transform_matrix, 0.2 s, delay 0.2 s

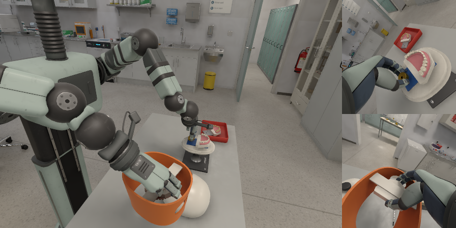R 543 -165 1101, 8 42 -90, 98 -20 0, 54, tips 12 6 104, 20 74 105, 4 71 105, -8 37 47. L 505 220 978, 0 -1 -100, 14 -99 1, 17, tips 14 -23 105, 20 -51 105, 4 -54 105, -8 -36 47. Base. Camera 665 -438 1448, -33 82 -47, 92 40 4
right matrix: 0.177 0.980 0.085 0.543 0.887 -0.197 0.418 -0.165 0.426 0.001 -0.904 1.101; gripper: 0.054; thumb: 0.012 0.006 0.104; index: 0.020 0.074 0.105; middle: 0.004 0.071 0.105; ring: -0.008 0.037 0.047
left matrix: 0.991 0.135 0.001 0.505 0.135 -0.991 -0.006 0.220 0.000 0.006 -1.000 0.978; gripper: 0.017; thumb: 0.014 -0.023 0.105; index: 0.020 -0.051 0.105; middle: 0.004 -0.054 0.105; ring: -0.008 -0.036 0.047
base: 0.000 0.000 0.000

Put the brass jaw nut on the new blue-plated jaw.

right matrix: 0.178 0.980 0.084 0.543 0.887 -0.197 0.417 -0.164 0.425 0.000 -0.905 1.101; gripper: 0.039; thumb: 0.015 0.033 0.100; index: 0.018 0.059 0.104; middle: 0.005 0.058 0.102
left matrix: 0.700 -0.715 -0.006 0.504 -0.715 -0.700 -0.001 0.219 -0.003 0.005 -1.000 0.977; gripper: 0.002; thumb: 0.014 -0.045 0.097; index: 0.018 -0.044 0.102; middle: 0.004 -0.042 0.100
